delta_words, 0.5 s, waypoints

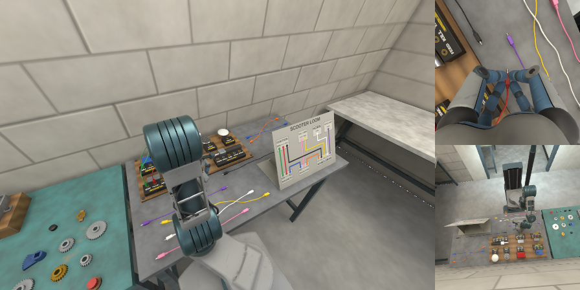R -68 626 454, 34 94 2, -69 26 -68, 15, tips 0 -15 156, 16 0 156, 0 19 158, -19 0 158. Base. Head -28 42. Camera 1554, 0 67 74, 100 0 0

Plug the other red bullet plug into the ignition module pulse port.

R left 93 up 75 away 85 tipaway 11 tipleft 21 close 15t500500500i500500500m500494497r506500497
